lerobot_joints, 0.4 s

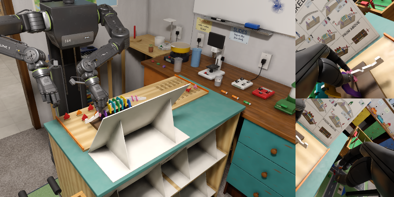R joints 108 71 -120 113 60 -50 55, 519 -312 177, 0 0 -100, 100 1 0, 19, tips 13 24 105, 20 55 105, 5 55 105, -9 34 55, -19 34 49. L joints 78 -10 -99 62 42 -73 87, 573 -139 105, 6 0 -100, -100 -5 -6, 2, tips 13 -28 105, 13 -47 106, 6 -37 56, -8 -35 50, -18 -34 45. Torso joints 739. Base. Camera 1406 -574 721, -65 57 -51, 64 77 4
{"right_j1.pos": 107.9, "right_j2.pos": 70.9, "right_j3.pos": -120.0, "right_j4.pos": 113.4, "right_j5.pos": 59.9, "right_j6.pos": -50.4, "right_j7.pos": 55.0, "right_grip.pos": 23, "right_thumb_x.pos": 12.8, "right_thumb_y.pos": 23.8, "right_thumb_z.pos": 104.9, "right_index_x.pos": 19.8, "right_index_y.pos": 55.1, "right_index_z.pos": 105.2, "right_middle_x.pos": 4.8, "right_middle_y.pos": 55.4, "right_middle_z.pos": 105.2, "right_ring_x.pos": -8.6, "right_ring_y.pos": 33.6, "right_ring_z.pos": 55.4, "right_little_x.pos": -18.5, "right_little_y.pos": 33.6, "right_little_z.pos": 49.3, "left_j1.pos": 78.5, "left_j2.pos": -9.7, "left_j3.pos": -99.1, "left_j4.pos": 62.4, "left_j5.pos": 42.0, "left_j6.pos": -72.7, "left_j7.pos": 87.5, "left_grip.pos": 2, "left_thumb_x.pos": 13.1, "left_thumb_y.pos": -28.0, "left_thumb_z.pos": 104.7, "left_index_x.pos": 13.4, "left_index_y.pos": -47.3, "left_index_z.pos": 105.8, "left_middle_x.pos": 5.6, "left_middle_y.pos": -37.5, "left_middle_z.pos": 56.0, "left_ring_x.pos": -8.1, "left_ring_y.pos": -34.6, "left_ring_z.pos": 49.9, "left_little_x.pos": -18.0, "left_little_y.pos": -33.7, "left_little_z.pos": 45.1, "t1.pos": 738.9, "forward.pos": 0.0, "left.pos": 0.0, "turn_left.pos": 0.0}

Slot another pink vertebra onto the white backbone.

{"right_j1.pos": 107.8, "right_j2.pos": 70.9, "right_j3.pos": -120.0, "right_j4.pos": 113.4, "right_j5.pos": 59.9, "right_j6.pos": -50.4, "right_j7.pos": 55.0, "right_grip.pos": 24, "right_thumb_x.pos": 12.8, "right_thumb_y.pos": 23.8, "right_thumb_z.pos": 104.9, "right_index_x.pos": 19.8, "right_index_y.pos": 55.1, "right_index_z.pos": 105.4, "right_middle_x.pos": 4.8, "right_middle_y.pos": 55.4, "right_middle_z.pos": 105.1, "right_ring_x.pos": -8.7, "right_ring_y.pos": 34.0, "right_ring_z.pos": 55.1, "right_little_x.pos": -18.2, "right_little_y.pos": 33.6, "right_little_z.pos": 49.1, "left_j1.pos": 78.5, "left_j2.pos": -9.6, "left_j3.pos": -99.1, "left_j4.pos": 62.5, "left_j5.pos": 42.0, "left_j6.pos": -72.7, "left_j7.pos": 87.4, "left_grip.pos": 7, "left_thumb_x.pos": 13.0, "left_thumb_y.pos": -25.0, "left_thumb_z.pos": 104.5, "left_index_x.pos": 13.3, "left_index_y.pos": -49.2, "left_index_z.pos": 105.9, "left_middle_x.pos": 5.6, "left_middle_y.pos": -37.5, "left_middle_z.pos": 55.9, "left_ring_x.pos": -8.3, "left_ring_y.pos": -33.8, "left_ring_z.pos": 50.6, "left_little_x.pos": -17.8, "left_little_y.pos": -33.7, "left_little_z.pos": 45.0, "t1.pos": 738.9, "forward.pos": 0.1, "left.pos": -0.2, "turn_left.pos": 0.0}
